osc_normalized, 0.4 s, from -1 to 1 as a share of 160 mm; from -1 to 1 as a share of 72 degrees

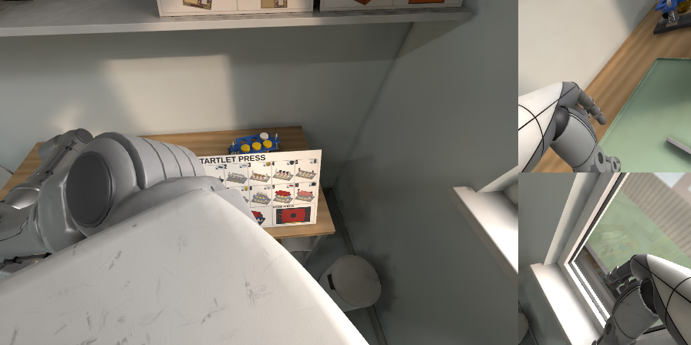R 544 -240 679, 0 0 -100, 100 0 0, 104, tips 9 -10 133, 25 112 135, 7 113 135, -11 113 131. L -84 809 112, 0 0 -100, -80 -60 0, 34, tips 13 -16 134, 16 -86 136, 7 -47 80, -11 -43 71. Base. Head 58 53. Camera 91 64 789, 32 51 -80, 84 -54 0

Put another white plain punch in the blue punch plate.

[-0.003, 0.000, 0.001, 0.000, 0.000, 0.000, -1.00, 0.000, 0.000, 0.000, 0.000, 0.000, 0.000, 0.000, 0.000, 0.000, 0.000, 0.000, 0.000, -0.583, 0.120, -0.080, 0.002, 0.004, 0.121, 0.34, 0.000, 0.000, 0.000, 0.000, 0.000, 0.000, 0.000, 0.000, 0.000, 0.000, 0.000, 0.000, 0.000, 0.000, 0.000, 0.000, 0.000]
